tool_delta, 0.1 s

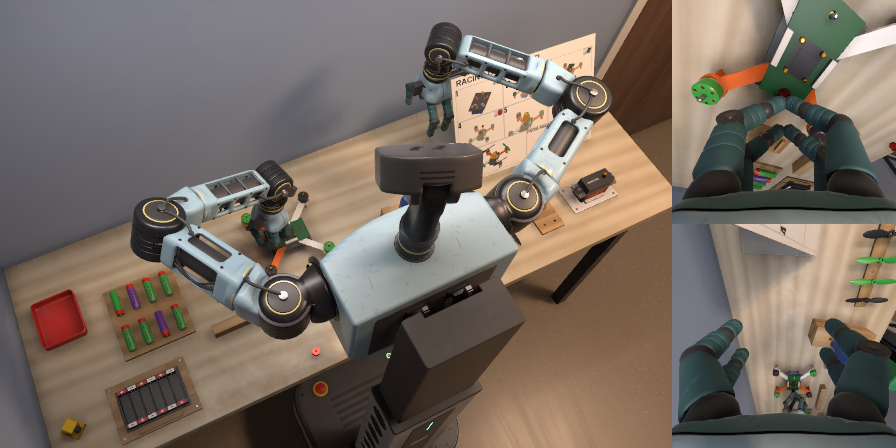R 248 1207 958, 0 100 0, 44 0 -90, 85, tips 19 -51 131, 19 50 131, -19 51 131, -19 -50 131. L -122 1408 725, -10 99 -13, 80 1 -60, 0, tips 19 7 128, 19 -5 128, -19 -6 129, -19 6 129. Base. Camera 1477, 3 88 48, 100 -3 0

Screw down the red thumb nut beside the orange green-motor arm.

R500499500500500500499t500500500i500501500m500500500r500500500 L503490507510498566500t500496500i500508498m500509495r500490495 B500500500
